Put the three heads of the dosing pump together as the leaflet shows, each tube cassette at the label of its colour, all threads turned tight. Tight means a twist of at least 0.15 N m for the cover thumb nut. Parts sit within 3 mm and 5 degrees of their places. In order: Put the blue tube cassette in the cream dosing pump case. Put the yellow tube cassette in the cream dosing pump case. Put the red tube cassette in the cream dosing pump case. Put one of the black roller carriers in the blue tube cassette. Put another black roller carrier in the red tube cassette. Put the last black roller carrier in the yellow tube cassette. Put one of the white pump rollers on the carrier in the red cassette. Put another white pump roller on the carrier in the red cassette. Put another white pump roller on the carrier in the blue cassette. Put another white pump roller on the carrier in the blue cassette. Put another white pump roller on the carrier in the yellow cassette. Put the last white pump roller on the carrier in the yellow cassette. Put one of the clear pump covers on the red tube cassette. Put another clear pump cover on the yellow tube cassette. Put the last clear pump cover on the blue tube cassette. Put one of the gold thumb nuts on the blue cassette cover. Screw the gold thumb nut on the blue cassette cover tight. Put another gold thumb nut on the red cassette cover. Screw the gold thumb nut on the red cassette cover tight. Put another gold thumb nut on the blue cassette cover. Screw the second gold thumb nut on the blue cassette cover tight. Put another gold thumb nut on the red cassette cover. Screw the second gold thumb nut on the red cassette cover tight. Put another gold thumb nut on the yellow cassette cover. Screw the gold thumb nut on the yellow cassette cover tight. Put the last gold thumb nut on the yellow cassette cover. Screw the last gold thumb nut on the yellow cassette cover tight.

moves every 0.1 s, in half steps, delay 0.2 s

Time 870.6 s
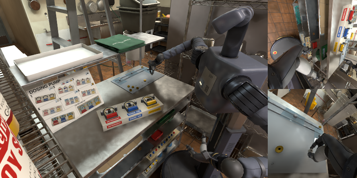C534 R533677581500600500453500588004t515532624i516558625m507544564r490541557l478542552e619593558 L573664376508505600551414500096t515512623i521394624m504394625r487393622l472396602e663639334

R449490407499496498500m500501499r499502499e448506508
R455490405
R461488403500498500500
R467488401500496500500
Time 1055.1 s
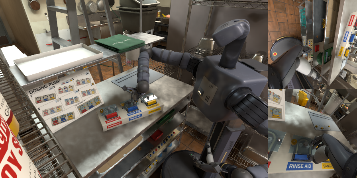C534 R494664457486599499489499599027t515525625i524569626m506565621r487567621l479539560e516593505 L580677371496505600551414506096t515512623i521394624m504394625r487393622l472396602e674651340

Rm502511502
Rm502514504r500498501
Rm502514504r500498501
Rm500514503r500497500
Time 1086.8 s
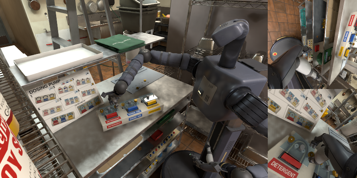C534 R458665446500600500447500585029t514524625i523569625m506569625r490540566l478539560e512596491 L579677371496505600551414506096t515512623i521394624m504394625r487393622l472396602e674652339

R563498553
R521500565i500499500m499491498
R488498550i499495500
R485500521i500499500m500499500
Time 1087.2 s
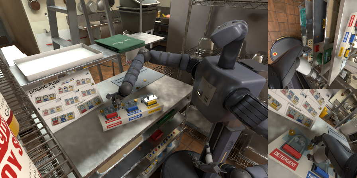C534 R468665451499600500447500585030t515525624i524571625m506570625r490540566l478539560e514595502 L579677371496505600551414506096t515512623i521394624m504394625r487393622l472396602e674652339

hold
hold
R501500502
R481500488e493496481
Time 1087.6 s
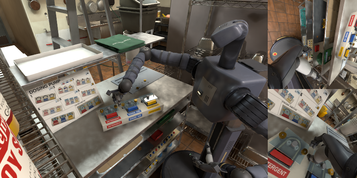C534 R466664456500600500447500585029t515525625i524569625m506569625r490540566l478539560e515595504 L579677371496505600551414506096t515512623i521394624m504394625r487393622l472396602e674652339

R443500465e482498443
R445500445
R483500433t511505500
R533502461
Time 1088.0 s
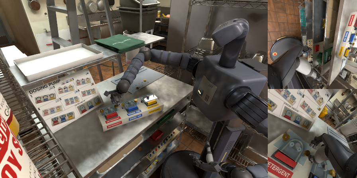C534 R460665451501600500447500585036t506518624i524569625m506569625r490540566l478539560e512596494 L580677371496505600551414506096t515512623i521394624m504394625r487393622l472396602e674651340

R572500514t501501500
R564498555m500499500e517486562
R521500565t499500500m498491498e517488555
R466498537
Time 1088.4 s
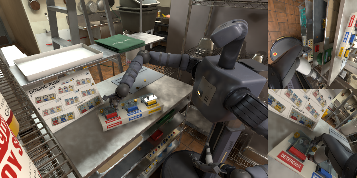C534 R468665450499600500447500585032t516525624i525573626m506571626r490540566l478539560e513595499 L579677371496505600551414506096t515512623i521394624m504394625r487393622l472396602e674651340

R426500487
R440502448m501500500
R484500435t511505500
R536502464
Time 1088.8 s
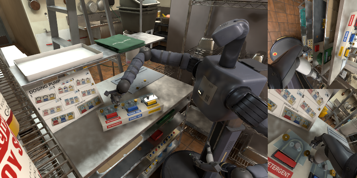C534 R458664449500600500447500585033t511520625i524569625m506568625r490540566l478539560e512596494 L580677371496505600551414506096t515512623i521394624m504394625r487393622l472396602e674651340

R574498513t501501500e511490540
R562498551m499499500e517488562
R519500566m498491498e516492553
R466498537i499495499
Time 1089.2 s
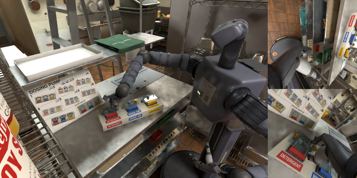C534 R466664448499600500447499585034t516525624i525574626m508574626r490540566l478539560e513595499 L579677371496505600551414506096t515512623i521394624m504394625r487393622l472396602e674651340

R428500486i500499500
R440502448m500501500
R484500435t510505500m500501500
R536502464t505505500
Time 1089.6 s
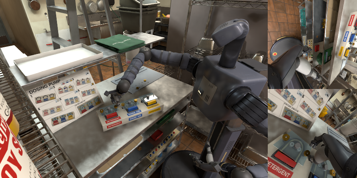C534 R458664449500600500447500585033t511520625i524569625m507569625r490540566l478539560e512596494 L580677371496505600551414506096t515512623i521394624m504394625r487393622l472396602e674651340

R575500515t501501500e510492539
R560498552m499498500e517488562
R518500564t499500500m498490498e517492555
R468498536i498495499m500497499
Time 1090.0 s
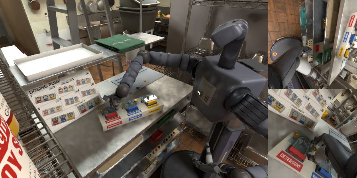C534 R466664447499600500447499585034t516525624i526574626m507573626r490540566l478539560e513595499 L579677371496505600551414506096t515512623i521394624m504394625r487393622l472396602e674651340

R428498486i499499500
R440502448m500501500
R482500436t509506500
R536502466501492502500t505505500e498490489
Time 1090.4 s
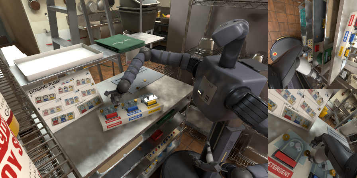C534 R458664449500600500447500585033t511520625i523569625m506568625r490540566l478539560e512596494 L580677371496505600551414506096t515512623i521394624m504394625r487393622l472396602e674651340

R575498522501476502500t501501500i501500500
R557498559500464500500
R507500566499460498500m499493499
R458498528499462498500m500498500
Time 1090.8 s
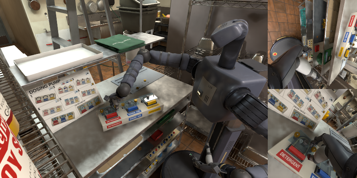C534 R466664448499600501437499578033t515525625i525574626m507572626r490540566l478539560e515594502 L579677371496505600551414506096t515512623i521394624m504394625r487393622l472396602e674651340

R435500463500462500500
R461502428500462500500e485496460
R515498432498460501500t511503501
R548498482501462502500t511506500
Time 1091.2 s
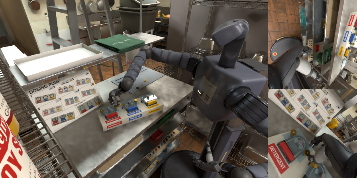C534 R460665451501600501417500556033t500521623i524569626m506569625r490540566l478539560e515594504 L579677372496505600551414507096t515512623i521394624m504394625r487393622l472396602e674651340

R553500540498460501500t502502500i501494499
R520500567498460501500i500496499
R471500553499460498500
R459500513499470498500e509498515
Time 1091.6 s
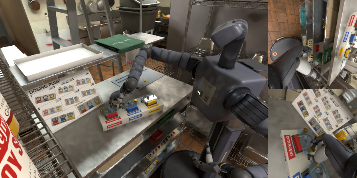C534 R466664452499600500403499526030t516525625i524572626m506569626r490540566l478539560e522593517 L579677371496505600551414506096t515512623i521394624m504394625r487393622l472396602e674651340

R488502472500486500500e492496486
R513494459e490494483
R513478476e495486489
R518472484491502501500e506488506
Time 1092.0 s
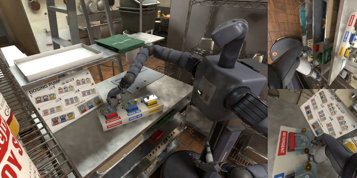C534 R462665451500600500401500512028t515525625i523569625m506569626r490540566l478539560e522593517 L579677371496505600551414506096t515512623i521394624m504394625r487393622l472396602e674651340

R540484473476500503500
R542494472473500502500
R523500484
hold
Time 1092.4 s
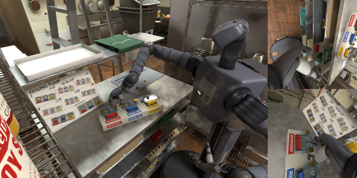C534 R469660445498599488401499513028t515525625i523569625m506569626r490540566l478539560e524592521 L579677371496505600551414506096t515512623i521394624m504394625r487393622l472396602e674651339

hold
hold
Rm498510500r500498505
Rm498512501r499501508
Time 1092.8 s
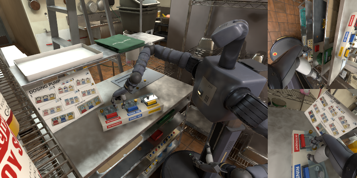C534 R470660444498599486401500513028t515525625i523569625m506569626r490540566l478539560e524593521 L579677371496505600551414506096t515512623i521394624m504394625r487393622l472396602e674651339

Rm498512501r499502508
Rm499513501r500503508
Rm500512500r500502507
Rm500511499r500501506
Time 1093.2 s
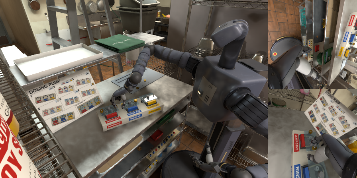C534 R470660444498599486401500513035t515525625i523569625m504581627r489541574l478539560e524593521 L579677371496505600551414506096t515512623i521394624m504394625r487393622l472396602e674651339

Rm500508499r500500505
Rr500499504
Rm500502499r500499504
Rr500499504
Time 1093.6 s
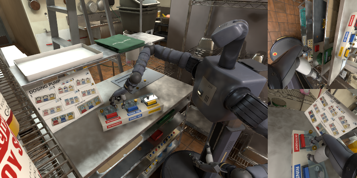C534 R470660444498599486401500513041t515525625i523569625m504595626r490542582l479539560e524593521 L579677371496505600551414506096t515512623i521394624m504394625r487393622l472396602e674651339

Rr500499504
Rr500499504
Rr501495501
Rr500500504
Rr500501505
Rr499503506
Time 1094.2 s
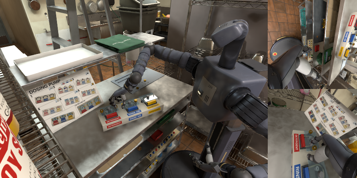C534 R470660444498599486401500513042t515525625i523569625m504596625r490538589l479539560e524593521 L579677371496505600551414506096t515512623i521394624m504394625r487393622l472396602e674651339

Rr500502505
Rr500501505
Rr500501504
Rr500501504
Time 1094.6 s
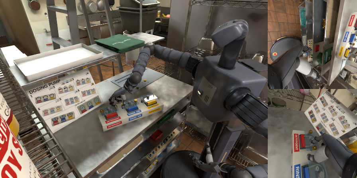C534 R470660444498599486401500513042t515525625i523569625m504596625r490541598l479539560e524593521 L579677371496505600551414506096t515512623i521394624m504394625r487393622l472396602e674651339

Rr500501504
Rr500501504
Rr499501504
Rr500501504
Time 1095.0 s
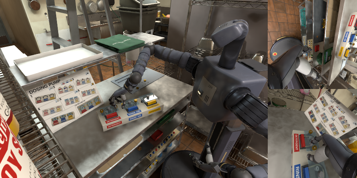C534 R470660444498599486401500513042t515525625i523569625m504596625r489542603l479539560e524593521 L579677371496505600551414506096t515512623i521394624m504394625r487393622l472396602e674651339

Rr500502504
Rr500502504
R500510500r500502504
R500520500r500502504
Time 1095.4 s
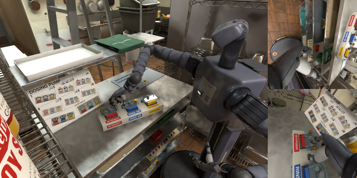C534 R470661444498599486401500513042t515525625i523569625m504596625r489545609l479539560e524593521 L579677371496505600551414506096t515512623i521394624m504394625r487393622l472396602e674651339

R500520500r500502504
R500514500r499502504
R500508500r499503504
Rr499503504
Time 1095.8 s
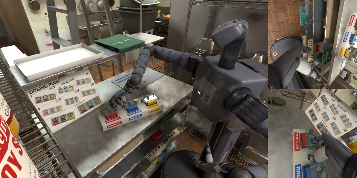C534 R470664444498599486401500513042t515525625i523569625m504596625r489547613l479539560e524595521 L579677371496505600551414506096t515512623i521394624m504394625r487393622l472396602e674651339

Rr500503504
Rr500503503
Rr500504503
Rr499504503
Rm500492500r499509502
Rm500487500r500509501
